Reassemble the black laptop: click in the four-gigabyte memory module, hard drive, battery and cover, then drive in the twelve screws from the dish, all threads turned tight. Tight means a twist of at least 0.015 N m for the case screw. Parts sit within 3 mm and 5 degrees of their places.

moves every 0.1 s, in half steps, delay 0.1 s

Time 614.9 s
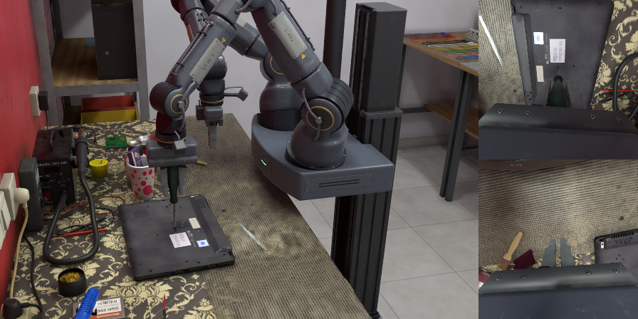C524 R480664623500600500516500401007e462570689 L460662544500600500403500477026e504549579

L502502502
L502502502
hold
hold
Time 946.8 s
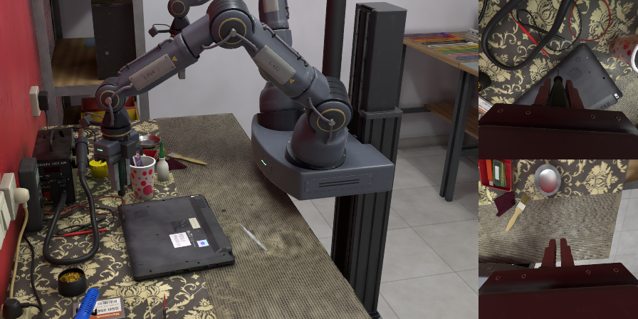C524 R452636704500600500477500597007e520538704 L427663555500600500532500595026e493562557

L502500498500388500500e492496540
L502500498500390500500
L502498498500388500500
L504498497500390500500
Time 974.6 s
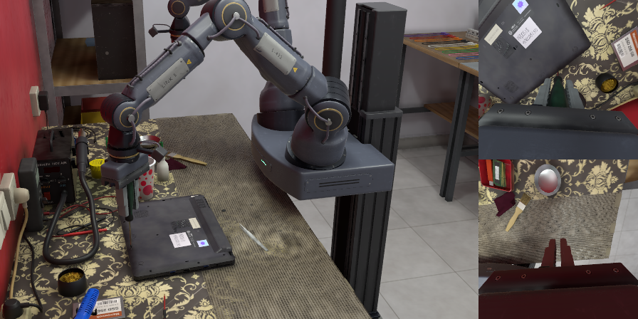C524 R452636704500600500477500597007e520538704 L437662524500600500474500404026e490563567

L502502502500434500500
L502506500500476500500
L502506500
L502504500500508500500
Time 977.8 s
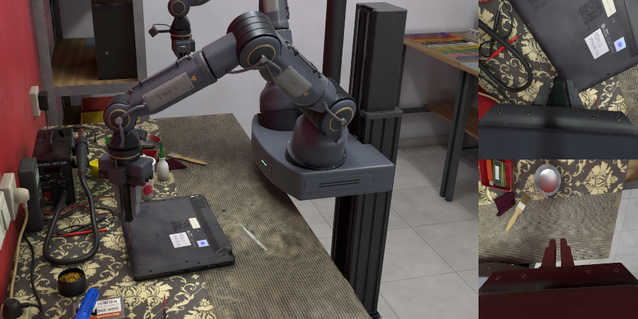C524 R452636704500600500477500597007e520538704 L437663525499600499584500446026e506568528

L506506497500570500500
hold
L504504499500506498500
L504504499500502498500
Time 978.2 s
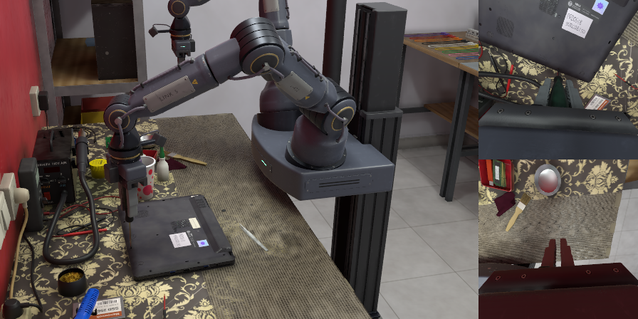C524 R452636704500600500477500597007e520538704 L437663525499600500556500417026e507569526

hold
L504504499
L504498499
L502494498500494498500
L502492500500456500500
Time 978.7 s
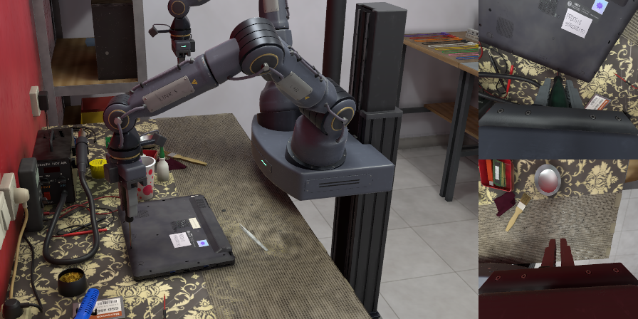C524 R452636704500600500477500597007e520538704 L437663525500600500556500417026e507569526

L500494502500412500500
L498496502500394500500
L498498500500390500500
L500498500498388500500
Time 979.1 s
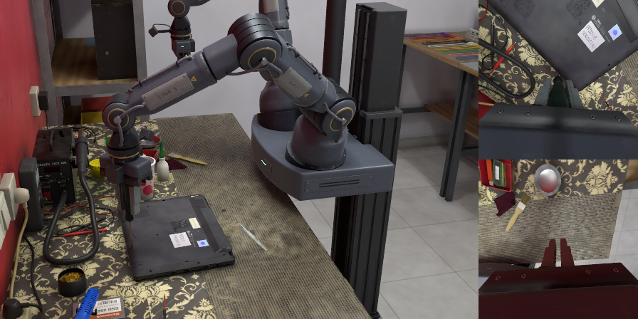C524 R452636704500600500477500597007e520538704 L437663525500600500594500467026e505567531

L500498500498390500500
L500498500500388502500
L498498500500388502500
L500498500500390500500
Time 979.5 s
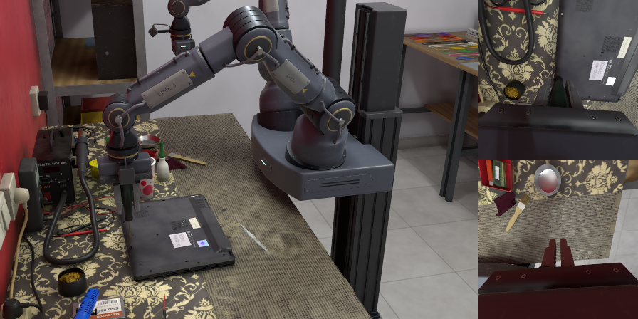C524 R452636704500600500477500597007e520538704 L436663525500600500588500547026e503564536

L500498500500388500500
L500498498500388500500
L500498498500390500500
L502498498500388500500
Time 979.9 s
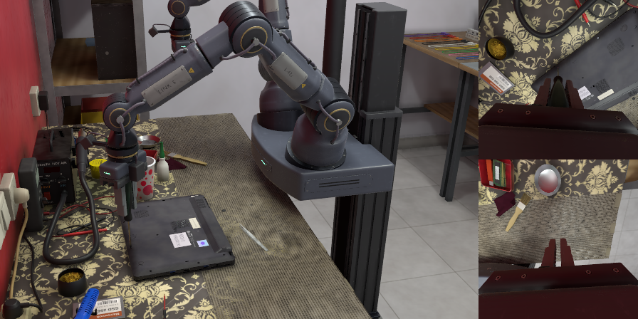C524 R452636704500600500477500597007e520538704 L436663525500600500534500594026e501563540

L502498498500388500500
L502498500500390500500
L504498499500390500500
L504500499500388500500
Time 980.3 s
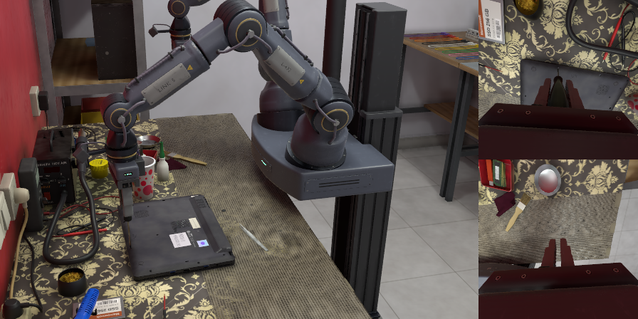C524 R452636704500600500477500597007e520538704 L436662524500600500444500583026e498562547

L504500499500392500500
L504498499500390500500
L504498499500388500500
L504498499500388500500
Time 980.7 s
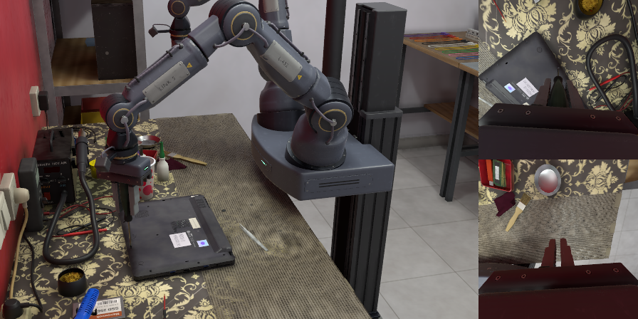C524 R452636704500600500477500597007e520538704 L436663524500600500403500526026e496561552

L504498499500388500500
L504498501498390500500
L504498501498388500500
L504498501500390500500
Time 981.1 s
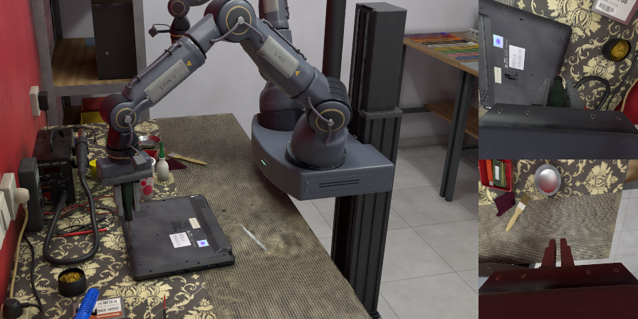C524 R452636704500600500477500597007e520538704 L437663524500600500422500437026e492562561

L504498501500388502500
L502500502500388500500
L502500502500396500500
L502502502500434500500
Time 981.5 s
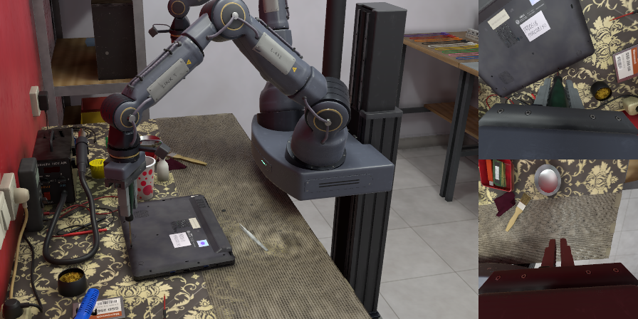C524 R452636704500600500477500597007e520538704 L437663524500600500494500400026e489564567

L502504500498476500500
L502506500
L502506500500508500500
L502504500500546500500
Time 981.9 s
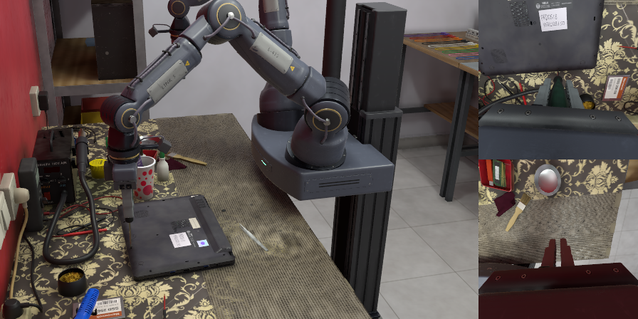C524 R452636704500600500477500597007e520538704 L437663525500600499513499401026e488564568

L502504498502588500500
L502504498502608500500
L502504498502612500500
L502504500502614500500
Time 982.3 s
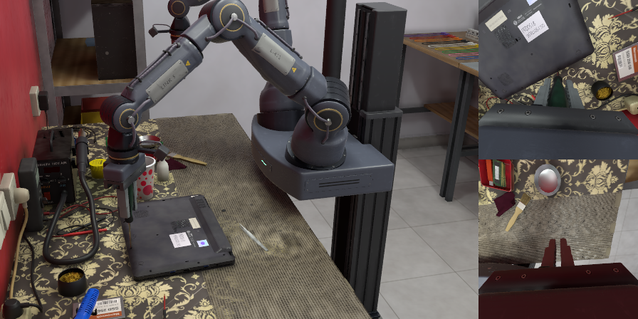C524 R452637704500600500477500597007e520538704 L437663524500600499452499412026e491563562

L502504500502614500500
L502504500502616500500
L500504500502614500500
L500506500502616500500
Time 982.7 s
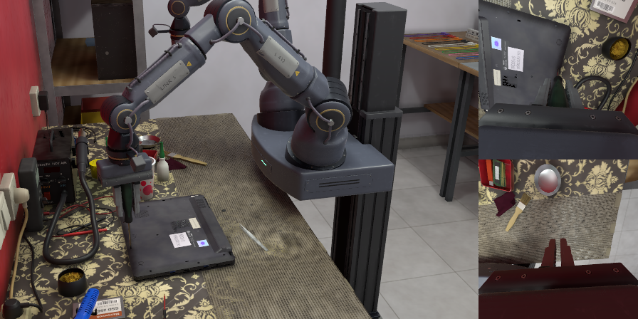C524 R452637704500600500477500597007e520538704 L436663524500600499403500476026e494562555

L500504502502616500500
L502504502502616500500
L502506502500612500500
L502504502500612500500
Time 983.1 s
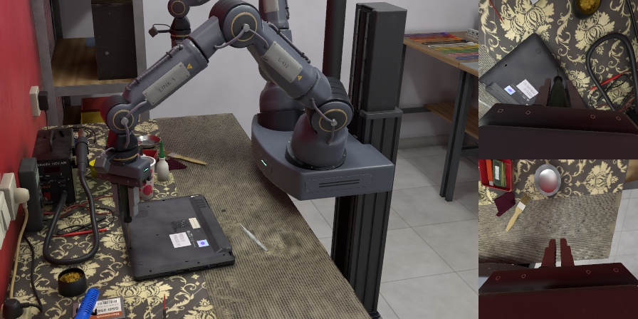C524 R452637704500600500477500597007e520538704 L436663524500600500418500557026e497562548

L502504502500614498500
L502506502500612498500
L504506501502616500500
L504504501502616500500
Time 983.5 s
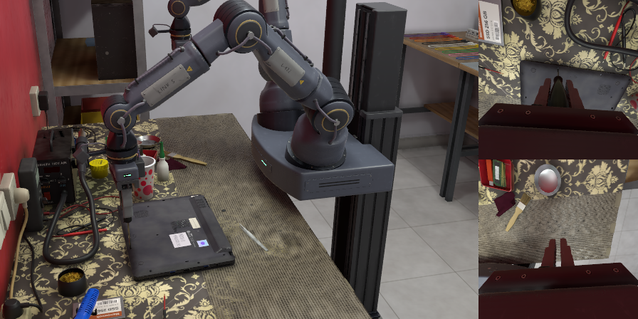C524 R452636704500600500477500597007e520538704 L436663525500600499475501597026e499563544

L504504501500612500500
L505506503500614500500
L504504501500614500500
L506504501500612500500
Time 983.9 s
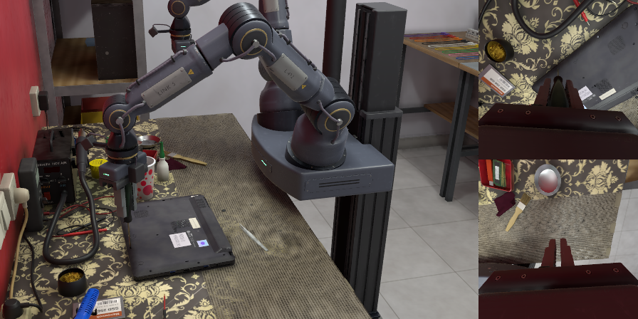C524 R452636704500600500477500597007e520538704 L436663525500600499564501577026e503565537

L506504501502614498500
L506504501502616498500
L506506499500616500500
L506506499500612500500
